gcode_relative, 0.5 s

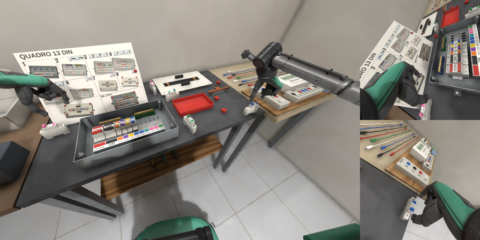R 553 -455 101, 0 0 -100, 22 -97 0, 34, tips 15 13 124, 15 81 125, 6 43 74, -10 40 66, -21 39 60. L 525 355 152, 0 0 -100, -82 58 0, 34, tips 15 -13 124, 15 -81 125, 6 -43 74, -10 -41 66, -21 -39 59. Base. Head -9 38. Camera 145 -13 425, 68 -12 -72, -15 -99 2

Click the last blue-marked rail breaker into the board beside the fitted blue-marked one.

T1 G91 G1 X1.0 Y-1.6 Z-13.7 A0.1 B0.1 C0.0 S34.3
T2 G91 G1 X0.0 Y0.0 Z0.0 A0.0 B0.0 C0.0 S34.1
